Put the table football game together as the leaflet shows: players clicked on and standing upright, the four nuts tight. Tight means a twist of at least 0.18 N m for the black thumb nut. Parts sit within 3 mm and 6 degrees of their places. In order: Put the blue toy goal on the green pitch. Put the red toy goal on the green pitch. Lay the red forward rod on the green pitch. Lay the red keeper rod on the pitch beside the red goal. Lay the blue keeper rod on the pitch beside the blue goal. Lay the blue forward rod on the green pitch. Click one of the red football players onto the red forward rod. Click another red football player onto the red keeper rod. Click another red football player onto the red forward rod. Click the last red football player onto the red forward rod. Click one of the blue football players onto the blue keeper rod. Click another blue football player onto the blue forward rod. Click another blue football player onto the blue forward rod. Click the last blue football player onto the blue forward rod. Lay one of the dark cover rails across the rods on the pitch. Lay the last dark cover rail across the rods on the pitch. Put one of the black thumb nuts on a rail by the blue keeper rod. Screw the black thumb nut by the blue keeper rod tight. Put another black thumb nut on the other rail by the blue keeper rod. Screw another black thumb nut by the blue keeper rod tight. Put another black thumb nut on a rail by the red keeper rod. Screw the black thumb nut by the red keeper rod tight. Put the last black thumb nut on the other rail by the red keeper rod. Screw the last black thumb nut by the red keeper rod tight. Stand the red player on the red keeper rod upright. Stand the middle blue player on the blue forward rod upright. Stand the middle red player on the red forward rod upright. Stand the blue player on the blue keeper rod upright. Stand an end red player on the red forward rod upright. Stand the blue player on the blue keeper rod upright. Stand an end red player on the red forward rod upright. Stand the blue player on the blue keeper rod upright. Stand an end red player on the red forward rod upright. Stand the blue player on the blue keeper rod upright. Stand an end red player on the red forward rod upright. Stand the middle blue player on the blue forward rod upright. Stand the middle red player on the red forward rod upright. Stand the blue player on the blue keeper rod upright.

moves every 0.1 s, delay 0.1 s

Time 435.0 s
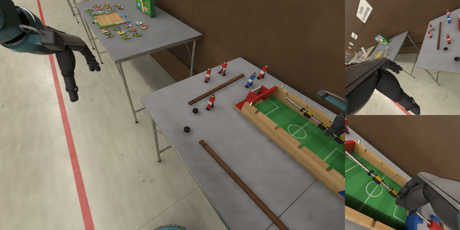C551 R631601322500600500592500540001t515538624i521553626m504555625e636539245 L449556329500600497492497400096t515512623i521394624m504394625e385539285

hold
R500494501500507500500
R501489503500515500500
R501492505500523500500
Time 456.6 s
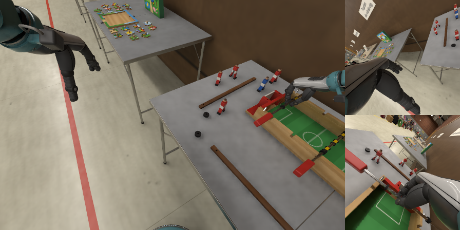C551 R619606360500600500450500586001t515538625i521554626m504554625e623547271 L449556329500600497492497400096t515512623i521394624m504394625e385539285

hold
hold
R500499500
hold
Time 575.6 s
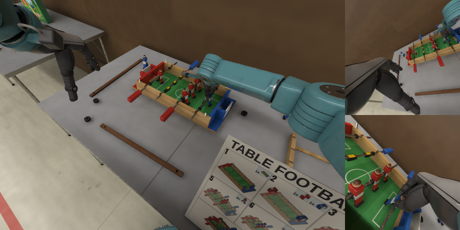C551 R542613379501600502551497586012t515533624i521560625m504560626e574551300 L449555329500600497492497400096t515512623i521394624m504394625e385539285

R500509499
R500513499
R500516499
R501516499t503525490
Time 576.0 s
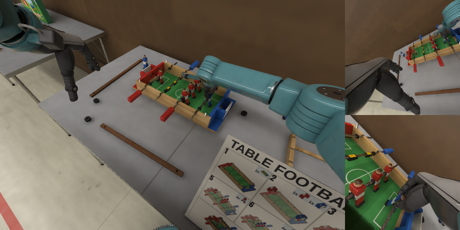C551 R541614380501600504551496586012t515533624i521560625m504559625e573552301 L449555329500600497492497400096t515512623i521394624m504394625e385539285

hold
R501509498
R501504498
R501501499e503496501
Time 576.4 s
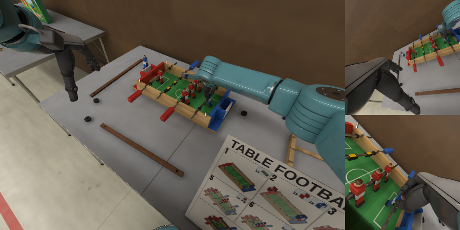C551 R541613379501600503551497586012t515533624i521561625m503560626e574552300 L449555329500600497492497400096t515512623i521394624m504394625e385539285

R500499499
R500499499
hold
hold
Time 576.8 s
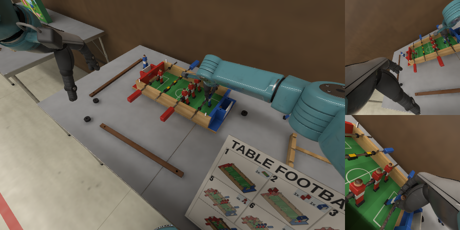C551 R541613379501600502551497586012t515533624i521561625m503560626e574551300 L449555329500600497492497400096t515512623i521394624m504394625e385539285

hold
Rt501513496i500493498m501495498
Rt500501500i500500501m500499500
Rt500499500i500501500m500501500
Rt500499500i500501500m500502500
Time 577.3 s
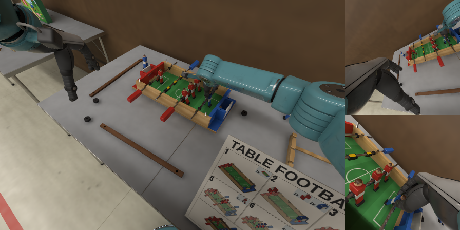C551 R541613379501600502551497586017t515531625i521563626m504562627e574551300 L449555329500600497492497400096t515512623i521394624m504394625e385539285

Rt500499499i500502499m500502499
R500500500t500498499i500503499m500503499
Rt500492500i500508500m500509500
Rt500492500m500509499
hold
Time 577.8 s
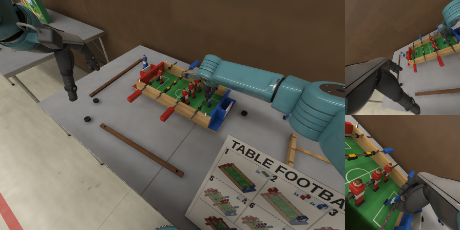C551 R542613379501600502551497586030t515525624i521570625m504570626e574551300 L449555329500600497492497400096t515512623i521394624m504394625e385539285

Rm500502500
hold
hold
hold
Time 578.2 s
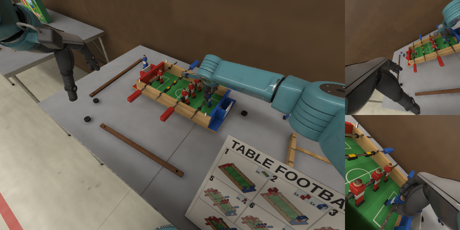C551 R541613379501600502551497586034t515522624i521571625m504572626e574551300 L449555329500600497492497400096t515512623i521394624m504394625e385539285

hold
R500493500
R500481500
R510473498
R527473494
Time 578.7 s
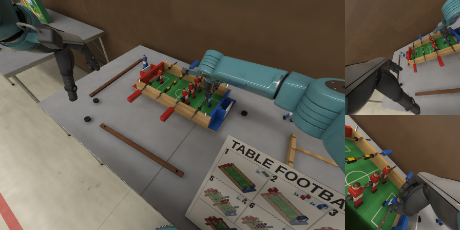C551 R544604378502600503551497586034t515522624i521571625m504572626e577548300 L449555329500600497492497400096t515512623i521394624m504394625e385539285

R545481491500499501500
R557492489499499501500e551493482
R562500488e550495478
R563503487499499500500e546497475
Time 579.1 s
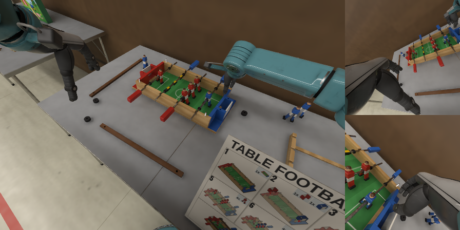C551 R568601374501600502550498586034t515522624i521571625m504572626e597544294 L449555329500600497492497400096t515512623i521394624m504394625e385539285

R564505486e542499473
R564505487e538498472
R563505487499499501500
R563505488
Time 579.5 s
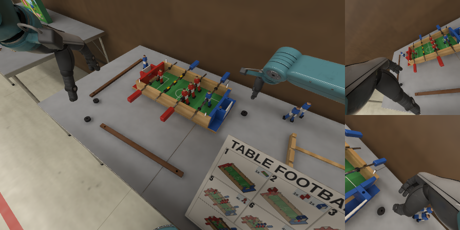C551 R595603368500600501549499587034t515522624i521571625m504572626e614544282 L449555329500600497492497400096t515512623i521394624m504394625e385539285

R563504487
R562505487500499500500
R558504488e517496479
R550504490499499500500
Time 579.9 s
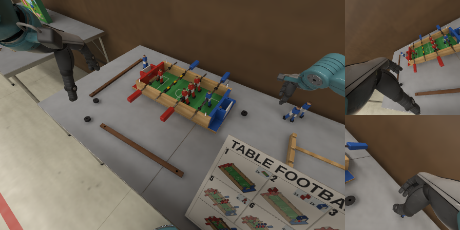C551 R621605363500600501548499588034t515522624i521571625m504572626e624544271 L449555329500600497492497400096t515512623i521394624m504394625e385539285

R540502492
R530502494
R519502496
R508501498
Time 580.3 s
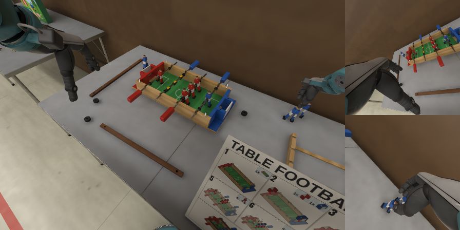C551 R632606361500600500547500588034t515522624i521571625m504572626e626544268 L449555329500600497492497400096t515512623i521394624m504394625e385539285

hold
hold
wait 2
R499513500
R499526500
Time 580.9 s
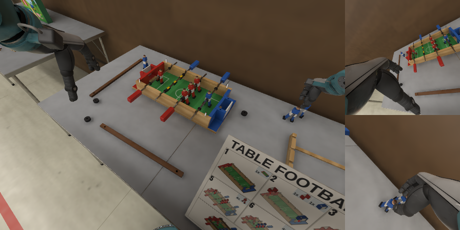C551 R632606361500600500547500588034t515522624i521571625m504572626e626544268 L449555329500600497492497400096t515512623i521394624m504394625e385539285

R499529500
R500522501
R500512500
hold
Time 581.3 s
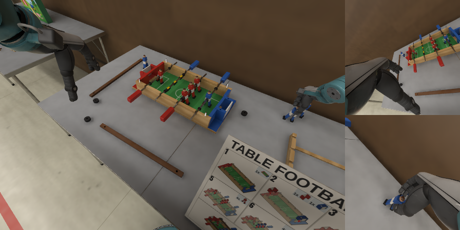C551 R632617361500600500547500588034t515522624i521571625m504572626e624548269 L449555329500600497492497400096t515512623i521394624m504394625e385539285

R500501500
hold
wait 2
Rt500504501i500495500m500494500
hold
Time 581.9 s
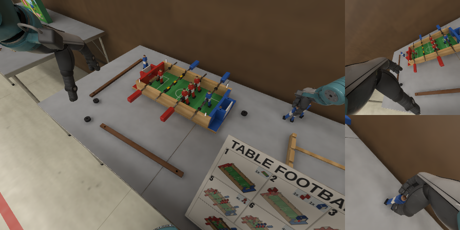C551 R632618361500600500547500588032t515523624i521570625m504570626e624548269 L449555329500600497492497400096t515512623i521394624m504394625e385539285

Rt500505500i500495500m500494500
Rt500506500i500495500m500494500
Rt500506500i500495500m500494500
Rt500505500i500495500m500494500
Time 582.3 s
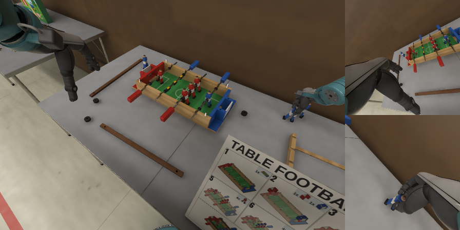C551 R632617361500600500547500588017t515530625i521562626m504561626e624548269 L449555329500600497492497400096t515512623i521394624m504394625e385539285

Rt500505500i500494500m500494500
Rt500502499i500499499m500498499
Rt501509497i500496498m501498498
Rt501515495i499493497m501496497
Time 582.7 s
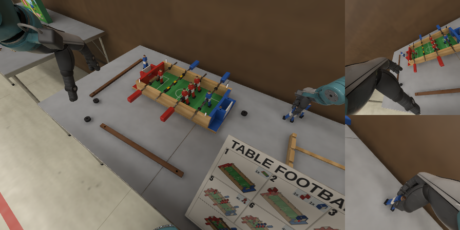C551 R632617361500600500547500588015t515531625i521561625m504560626e624548269 L449555329500600497492497400096t515512623i521394624m504394625e385539285

Rt501517494i499490497m501494497
Rt501516495
R499493500
R499479500500501499500
